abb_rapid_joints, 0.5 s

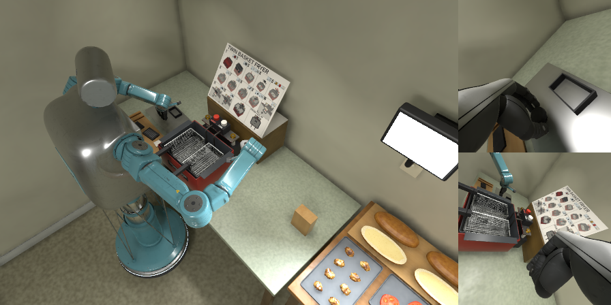R joints 66 91 -56 103 115 -67 -41, 402 -420 1132, 0 0 -100, 64 77 0, 0, tips 21 44 81, 17 48 124, 6 44 75. L joints 50 39 -78 93 31 -104 140, 425 301 841, 0 -1 -100, -11 -99 0, 35, tips 15 -22 124, 21 -72 125, 4 -72 125. Torso joints 395. Base. Camera -144 -946 2139, 41 47 -78, 75 -66 -1
T_ROB_R: MoveAbsJ [66.1,90.6,-56.4,103.3,114.8,-66.5,-40.8], vmax, fine, tool0;
T_ROB_R: g_MoveTo 0.0;
T_ROB_R: Set_thumb [20.7,44.0,80.7];
T_ROB_R: Set_index [17.3,47.7,124.5];
T_ROB_R: Set_middle [5.9,43.9,74.7];
T_ROB_L: MoveAbsJ [49.7,38.6,-78.5,93.4,31.0,-103.8,140.0], vmax, fine, tool0;
T_ROB_L: g_MoveTo 34.9;
T_ROB_L: Set_thumb [15.0,-21.7,124.5];
T_ROB_L: Set_index [21.2,-71.6,125.4];
T_ROB_L: Set_middle [3.9,-71.6,125.5];
Set_torso [394.6];
Set_base [0.0,0.0,0.0];

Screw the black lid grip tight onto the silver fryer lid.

T_ROB_R: MoveAbsJ [66.1,90.6,-56.5,103.2,114.8,-66.4,-40.9], vmax, fine, tool0;
T_ROB_R: Set_thumb [20.6,43.9,80.6];
T_ROB_R: Set_index [17.3,48.5,124.7];
T_ROB_R: Set_middle [6.0,43.9,74.6];
T_ROB_L: MoveAbsJ [48.8,27.5,-63.7,70.7,43.3,-115.1,164.7], vmax, fine, tool0;
T_ROB_L: g_MoveTo 35.5;
T_ROB_L: Set_thumb [15.4,-21.6,124.5];
T_ROB_L: Set_index [21.4,-72.0,125.5];
T_ROB_L: Set_middle [3.9,-71.7,125.4];
Set_base [0.0,0.2,0.0];
